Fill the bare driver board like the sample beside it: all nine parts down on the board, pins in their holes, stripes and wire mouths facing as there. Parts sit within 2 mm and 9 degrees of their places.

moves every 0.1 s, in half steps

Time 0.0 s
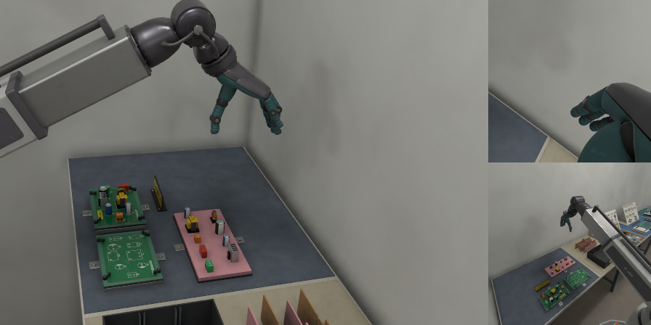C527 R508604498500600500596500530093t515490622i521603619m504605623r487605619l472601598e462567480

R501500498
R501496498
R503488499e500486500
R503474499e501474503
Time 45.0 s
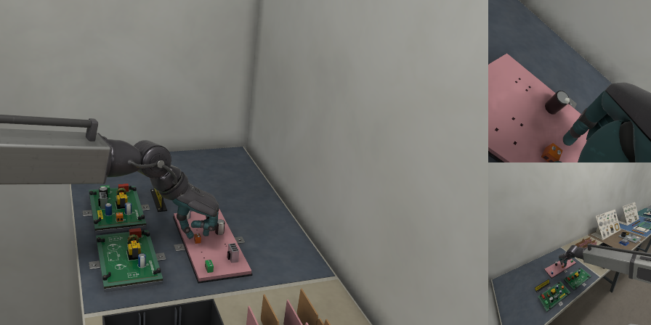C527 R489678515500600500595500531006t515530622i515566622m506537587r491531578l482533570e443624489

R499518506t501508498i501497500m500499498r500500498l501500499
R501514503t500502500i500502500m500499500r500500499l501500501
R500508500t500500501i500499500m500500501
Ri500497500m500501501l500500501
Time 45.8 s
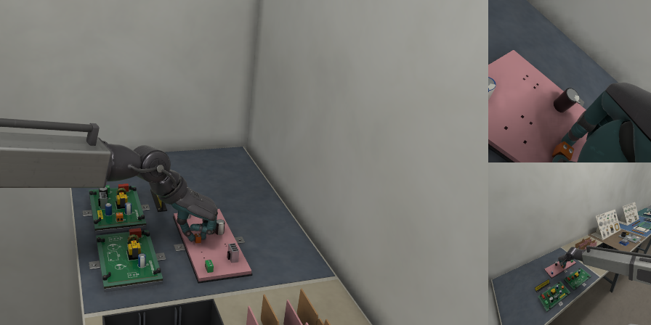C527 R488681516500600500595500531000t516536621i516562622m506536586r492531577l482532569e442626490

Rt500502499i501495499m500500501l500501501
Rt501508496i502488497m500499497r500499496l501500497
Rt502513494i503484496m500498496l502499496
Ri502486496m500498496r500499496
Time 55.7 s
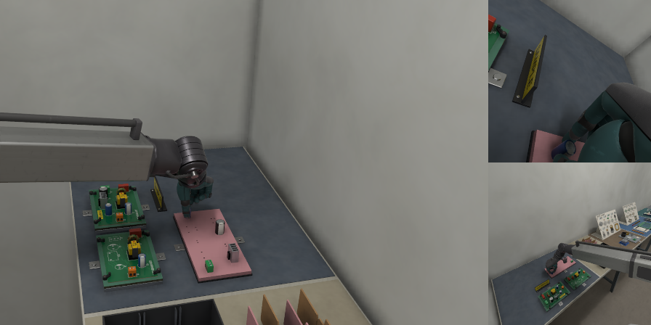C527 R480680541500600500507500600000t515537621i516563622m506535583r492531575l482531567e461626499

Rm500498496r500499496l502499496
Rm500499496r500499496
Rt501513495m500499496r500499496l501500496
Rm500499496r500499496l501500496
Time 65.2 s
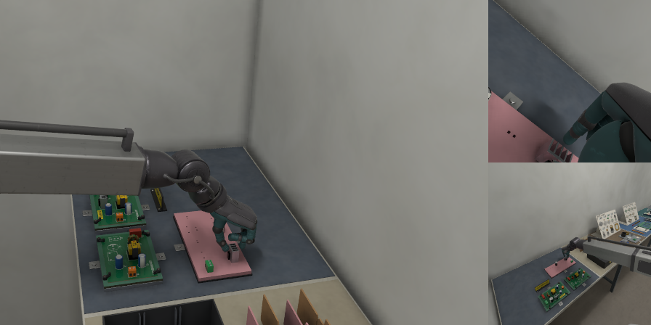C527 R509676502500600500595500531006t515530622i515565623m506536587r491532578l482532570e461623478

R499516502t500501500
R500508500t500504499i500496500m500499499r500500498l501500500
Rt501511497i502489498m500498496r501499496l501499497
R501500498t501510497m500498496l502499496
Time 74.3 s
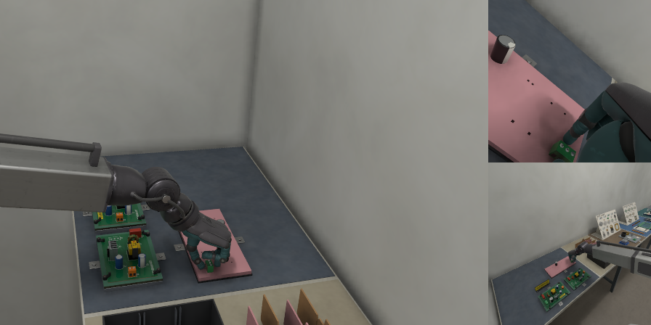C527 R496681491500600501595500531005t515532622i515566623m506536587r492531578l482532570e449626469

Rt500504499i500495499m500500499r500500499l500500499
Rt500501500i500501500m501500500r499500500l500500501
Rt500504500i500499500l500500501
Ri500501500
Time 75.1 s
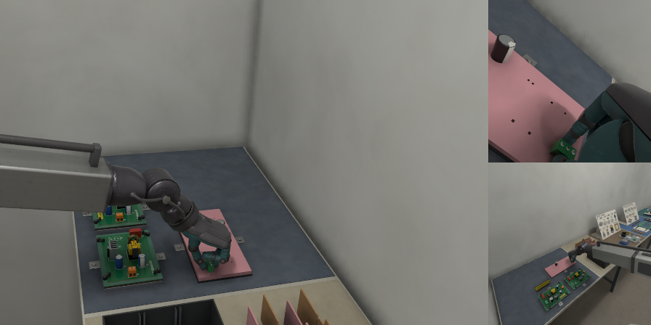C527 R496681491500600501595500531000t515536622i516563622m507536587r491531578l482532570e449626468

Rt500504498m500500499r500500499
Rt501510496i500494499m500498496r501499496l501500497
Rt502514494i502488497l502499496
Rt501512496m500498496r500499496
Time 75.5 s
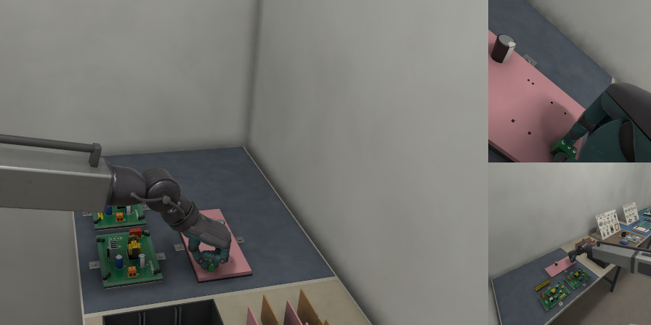C527 R496681491500600501595500531000t515539621i516562622m507535584r492531575l482531567e449626468

Rt501513496i502487497m500498496r500499496l502500496
Rm500498496r500499496l502500496
Rt501513495m500499496r500499496l501499496
Rm500499496r500499496l501499496
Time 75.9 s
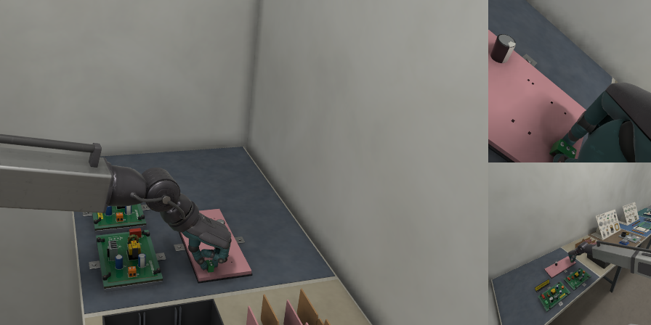C527 R496681491500600501595500531000t515538622i516561622m507533580r492529571l483531562e449626468

R502498501t502515494m500499496r500499496l500499496
R502482501m500499496r500499496
R501464498m500499496r500499496l500500498
R498444499500502500500m500499496r500500496l501501498
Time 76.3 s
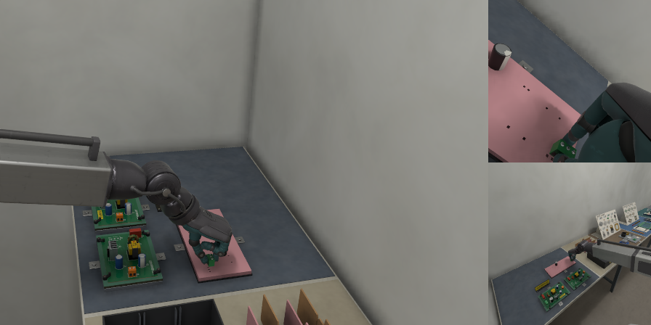C527 R496676491500600501595500531000t515538622i516561622m507532575r492528567l483530558e449623469

R493436501500506500500m500499496
R475448510500522500500
R453472519500542500500m500500497r500500497
R428488529500562500500
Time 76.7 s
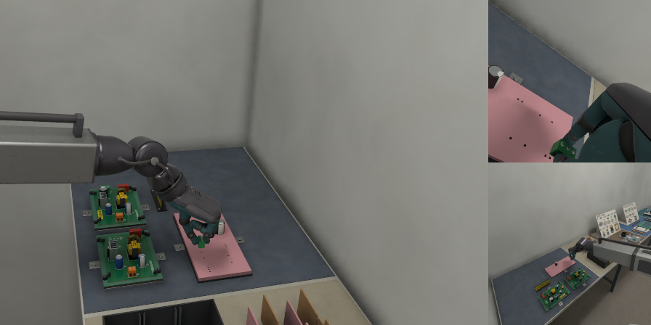C527 R489667494500600501599500510000t515538622i516561622m507532571r492529565l484531557e442615474

R413496535500574500500
R405500538498580499500
R405500538498582499500
R405500538498582499500
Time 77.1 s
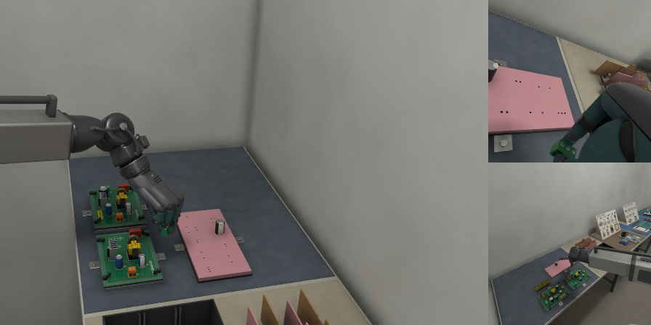C527 R469667502502600501589499455000t515538622i516561622m507532570r492528564l483531556e425614493

R405500538498582499500
R405502538498582499500
R408502537497580501500
R417506533499572502500
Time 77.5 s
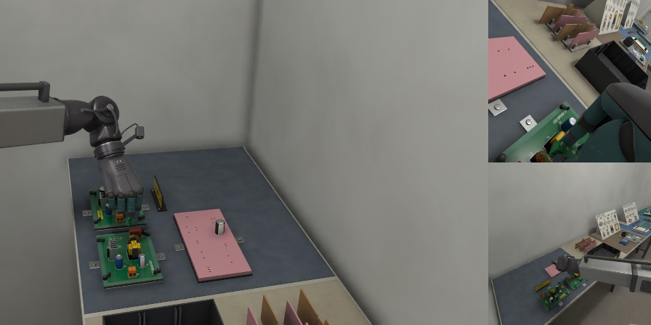C527 R450667510503600499550497414000t515538622i516561622m507532570r492528564l483531556e415615512

R431514526499560502500
R456532516498538504500
R480548508498518504500
R495548502
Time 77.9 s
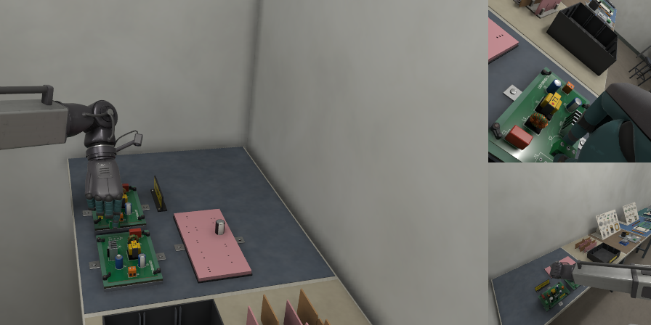C527 R442674513502600497529497404000t515538622i516561622m507532570r492528564l483531556e413620521

R500534500501502503500
R503516499
R501506498
hold
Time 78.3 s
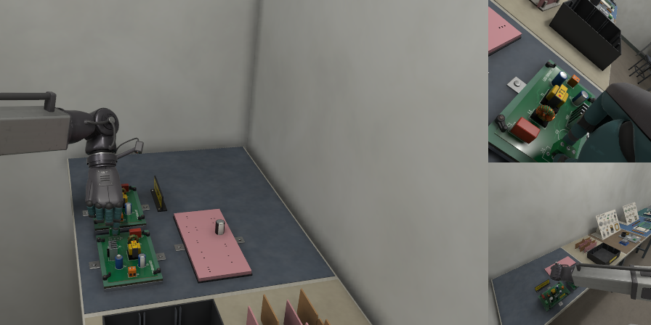C527 R442677513502600498528498404000t515538622i516561622m507532570r492528564l483531556e414624521

hold
hold
R503504499502500501500
R503510499504500502500
R502512496
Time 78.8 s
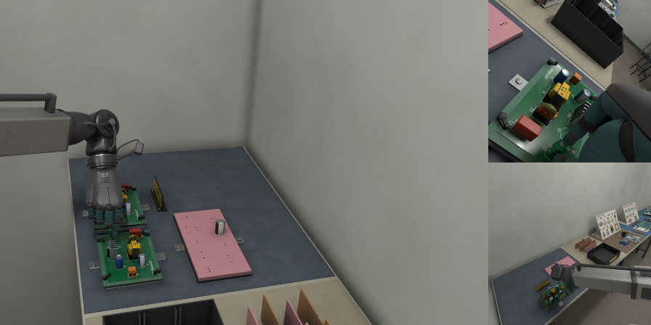C527 R442679513501600499528499404000t515538622i516561622m507532570r492528564l483531556e414624520

R502510496
R503508499
R503508499
hold
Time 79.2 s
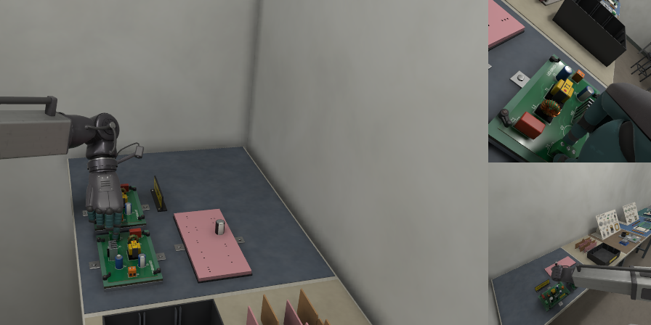C527 R442681513501600499528499404000t515538622i516561622m507532570r492528564l483531556e414626520

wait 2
Rt502511496i501492498
Rt500504499i500497500r500500499
Rt500499500i500501500r500500499l500500499
Rr499500500l499500500
Rt500499500i500501500r499500500l500500501
Ri500501500r500500501l500500501
Rt500497499i499503500r501500500l501500500
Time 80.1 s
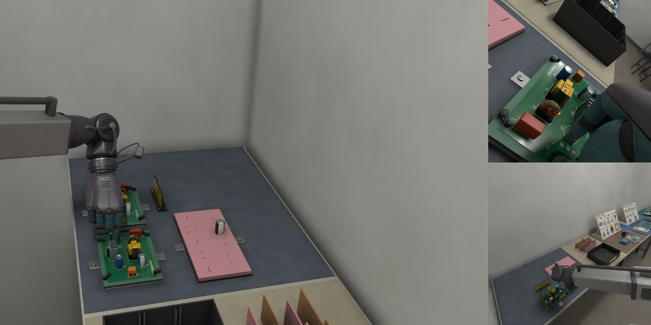C527 R442680513501600499528499404000t515536622i516563622m507532570r492528565l483531556e414626520

Rt500493500i499506501m500500503r500500503l500500502
Ri499504501m500501507r499501505l500500508
Ri500501500m500500509r499501505l500500506
Rm500503510l500501509
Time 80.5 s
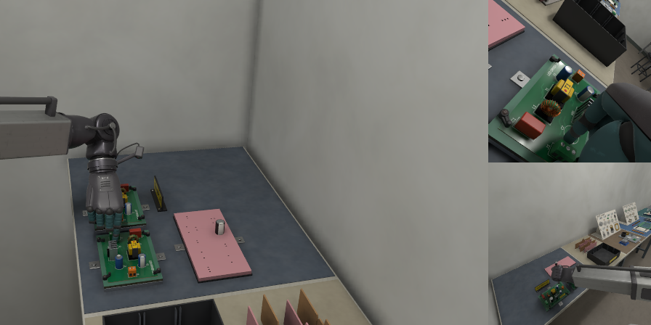C527 R442681513501600499528499404005t515530622i515567623m507532577r492529570l483531562e414626520

Rr500501503l500501505
Rm500502504r500501503
Rm500501503r500501503l500501502
Rm499501503r500501503l500501502
R501498498r500501503l500501502
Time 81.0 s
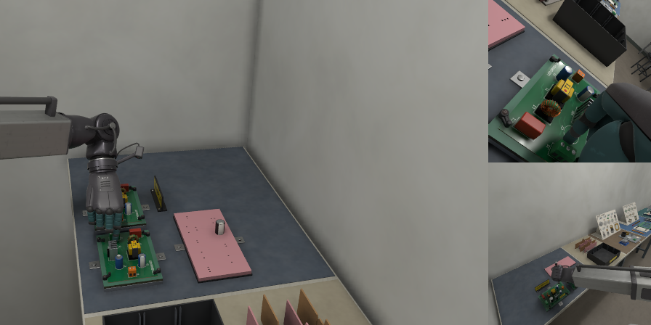C527 R442681513501600499528499404007t515529622i515566623m506535585r492531576l482532567e414626520

R501486498m500501502l500501502
R503472499l500500503
R504456500
R513448502500494500500t500496500i499503501
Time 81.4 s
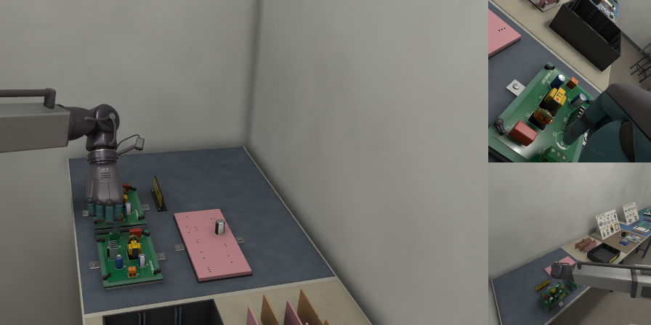C527 R442674513501600499528499404007t515529622i515566623m507536587r492531578l482532570e414621520

R535458506500482500500t500495500i499504501
R562478510500468500500
R588492516500454500500i500502500
R606498521502444501500
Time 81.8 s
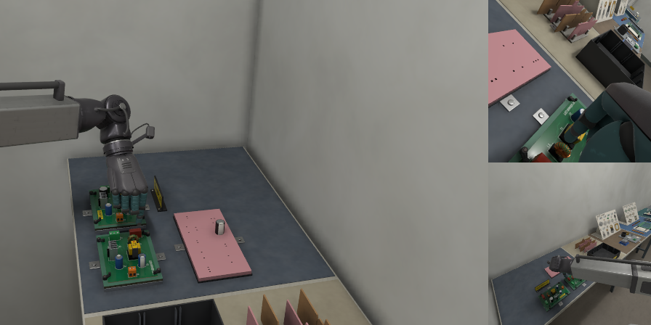C527 R456669516500600500552499415014t515524622i515570623m507536587r492531578l482532570e420616520

R616500523502440501500
R618500522500438500500
R616502522501436498500
R614504522501438498500
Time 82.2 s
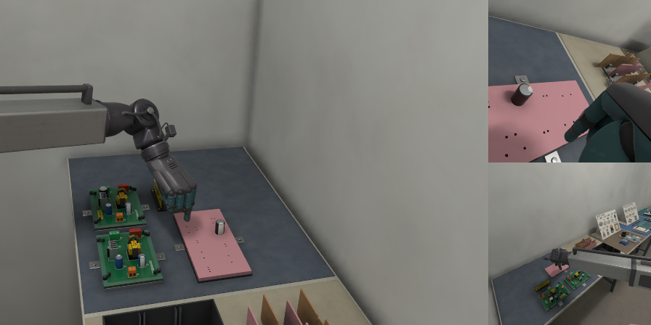C527 R480669521499600500584500445014t515524622i515571623m507536587r492531578l482532570e435616517

R610512521503440499500
R602518519503446499500
R575522515501460498500
R547518508501474498500
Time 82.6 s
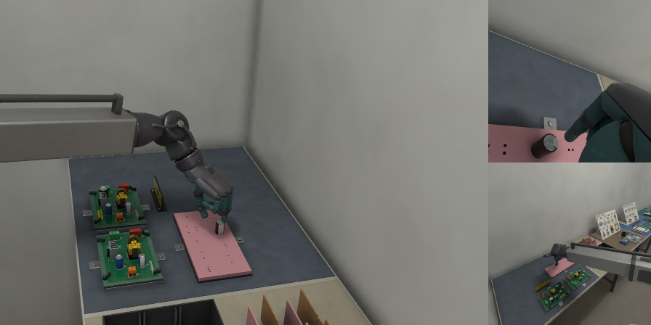C527 R498673525499600499597500476014t515524622i515571623m507536587r492531578l482532570e450619513

R523512503
R509504500503496499500
hold
hold
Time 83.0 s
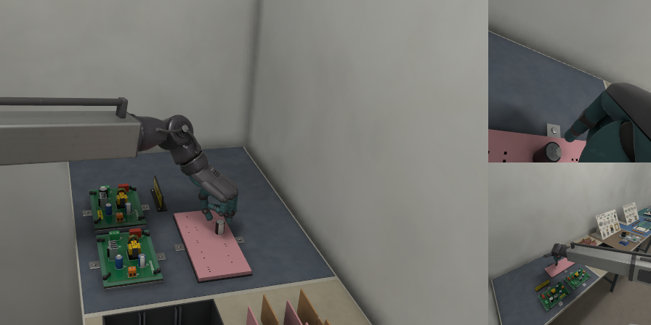C527 R500674525500600500598500479014t515524622i515571623m507536587r492531578l482532570e453620512

R501508503
R503518508t500502500i500498500
R503522508
R504520506t500502500i500496500
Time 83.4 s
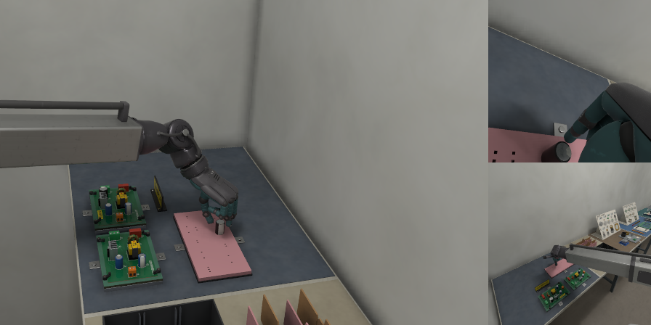C527 R500677527500600500598500479012t515526622i515569623m507536587r492531578l482532570e453623513

R502516501t500503499i500495499
R500510500t501507498i501491499m500499498r500499498l501500499
R501504498t500501500i500499500m499500500r499500500l500500501
Rt500504499i500497499m500500499r500500499l501500500
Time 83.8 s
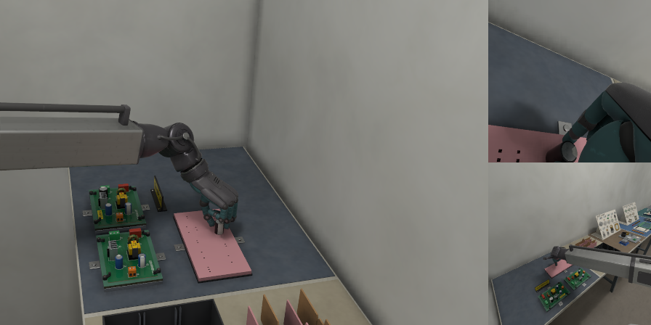C527 R501679527500600500598500479006t515529621i515565623m506536586r491531578l482532570e453625514

Rt501509498i502491498m500499496r500499496l501500497
Rt501513496i502487497l502499496
Rm500498496r500499496l502499496
Rm500498496r500499496l502500496
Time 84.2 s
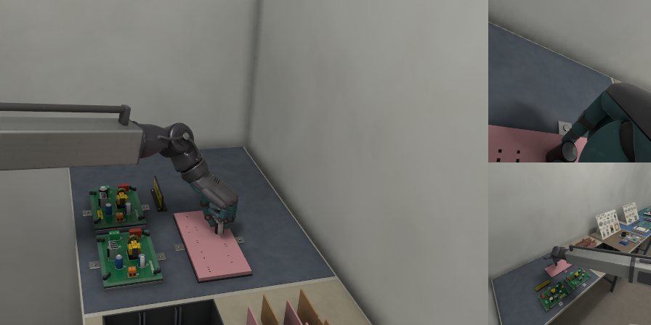C527 R501679527500600500598500479003t515531621i516563622m506534581r492530574l483531565e453625514

Rt501512496i501488497m500499496r500499496l501499496
Ri502487497m500499496r500499496l501499496
Rm500499496r500499496l501499496
R501496498m500499496r500499496
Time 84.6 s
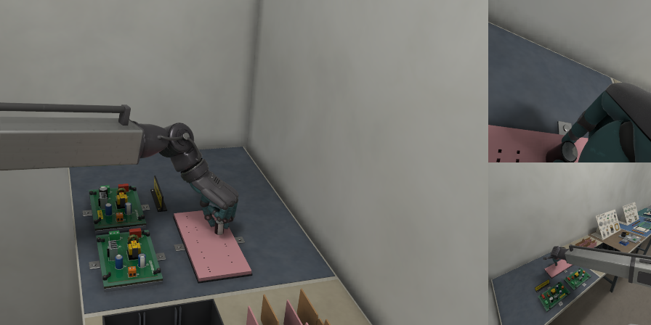C527 R501679527500600500598500479002t515531621i516562622m506533576r492529569l484530560e453625514

R501484498m501499496r500499496
R501468498m501499496r500499496l500501499
R499448497
R497436496500496500500m500500497r500500497l500501499
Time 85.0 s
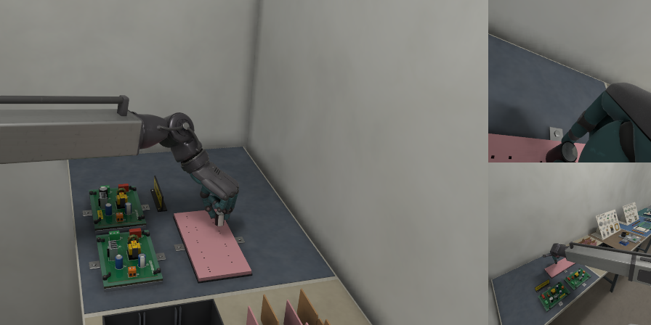C527 R500671527500600500598500479001t515531621i516562622m507532572r492528566l483530558e453620513

R489446495500480500500
R478468489500464500500
R465484485500446500500
R458494482500432500500t502513496r500501498
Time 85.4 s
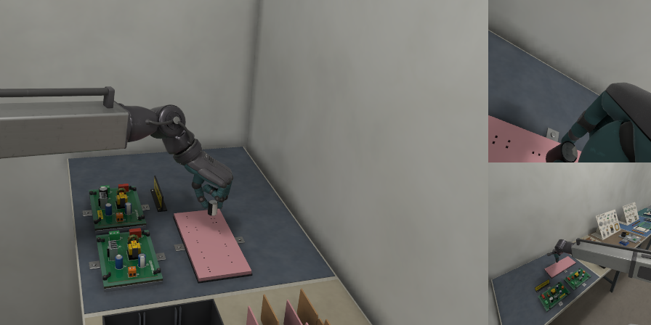C527 R495665525500600500600500509001t515531621i516562622m507532571r492528565l483531557e448613506

R452500479500424500500
R452502479502422501500
R451500478502422501500
R453500477502422501500
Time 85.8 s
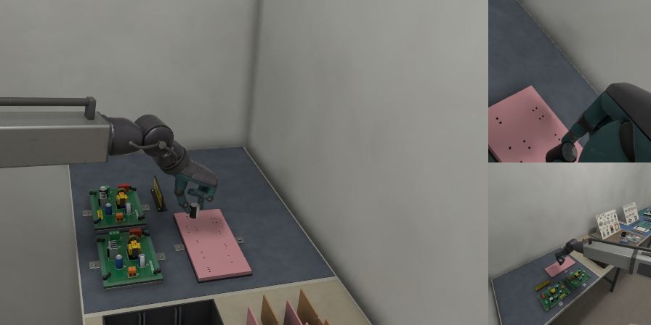C527 R484665521501600500580500561002t515531621i516562622m507532571r493529565l483531557e443612490

R453500477502422501500
R452500479502422501500
R452500479502422501500
R452500481501422503500
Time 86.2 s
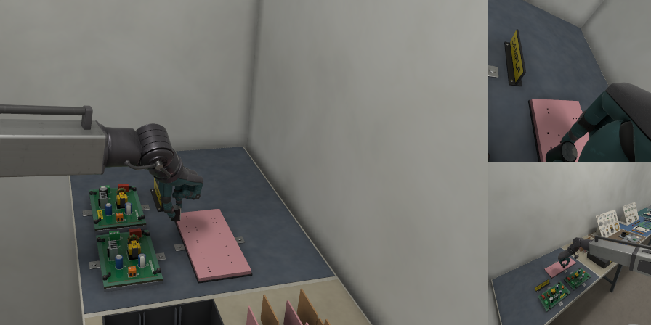C527 R474665517502600500535499594002t515531621i516562622m507532571r493529565l483531557e445613478

R452500479501422503500
R452500479501422503500
R452500479501422503500
R452500481499420502500
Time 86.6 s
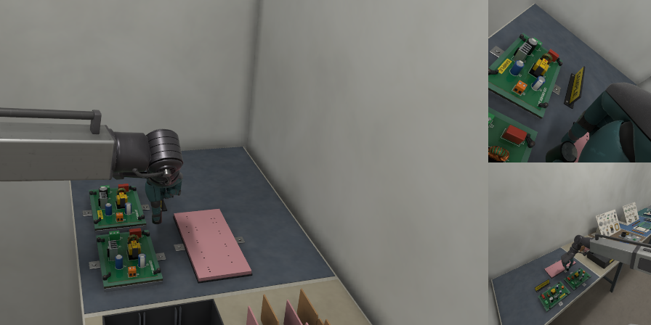C527 R464665513502600502481499598002t515531621i516562622m507532571r493529565l483531557e450613474

R452500481499420502500
R452500481498422504500
R452500479498422504500
R452500479498420504500
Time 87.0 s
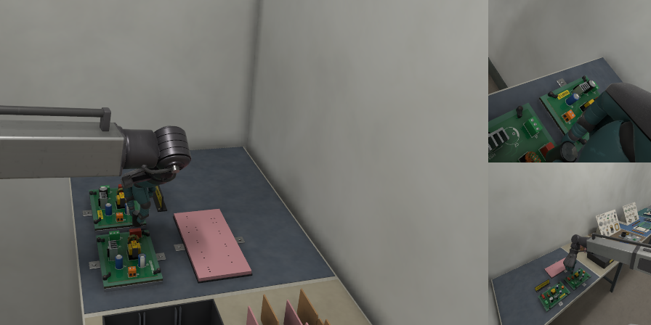C527 R454665509501600502431499573002t515531621i516562622m507532571r493529565l483531557e453613478

R452500479498420504500
R452502479498424504500
R460506482499434502500
R469514487499448502500
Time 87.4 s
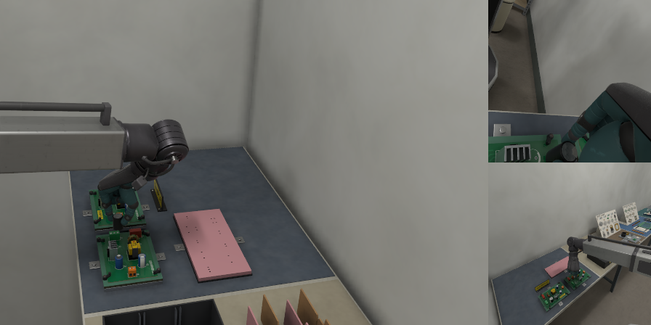C527 R445666505500600503405499530002t515531621i516562622m507532571r493529565l483531557e451613485

R480532490498468504500
R492546494498484504500
R499544497
R501530498
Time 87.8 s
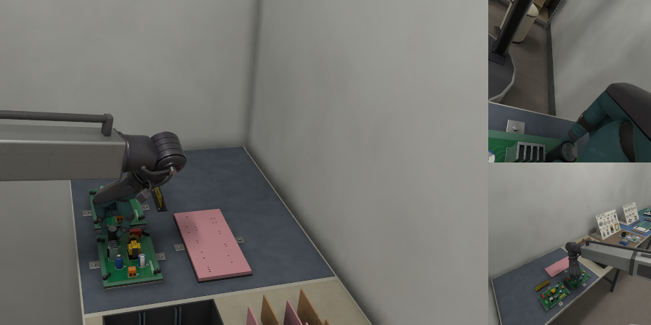C527 R443675504498600502402498520002t515531621i516562622m507532571r493529565l483531557e450621489

R501514498
hold
R501500498
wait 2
R501502498
R502506496
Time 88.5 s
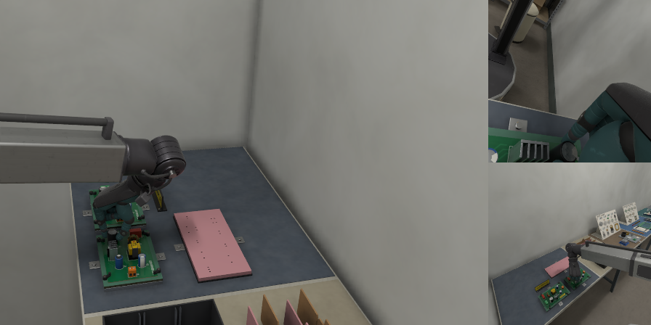C527 R443676504498600502402498520002t515531621i516562622m507532571r493529565l483531557e450622489

R502508496
R503508499
R503508499
R501508498
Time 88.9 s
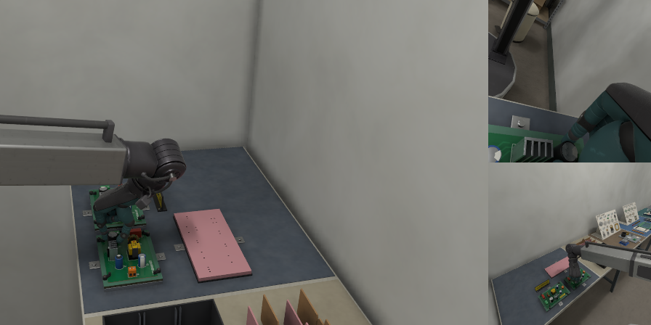C527 R443677504498600502402498520002t515531621i516562622m507532571r493529565l483531557e451624489

R501506498
hold
hold
Rt501507498i500494499
